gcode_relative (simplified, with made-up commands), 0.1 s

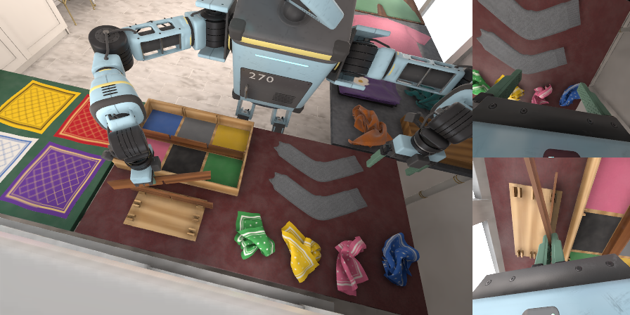R 552 -318 146, 1 0 -100, -93 -37 -1, 4. L 374 396 261, -1 1 -100, -1 100 1, 110. Base. Camera 785 -43 793, -51 -4 -86, -22 97 9

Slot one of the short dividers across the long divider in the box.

T1 G91 G1 X-9.7 Y-2.2 Z-0.1 A0.0 B-0.1 C3.8 S0.3
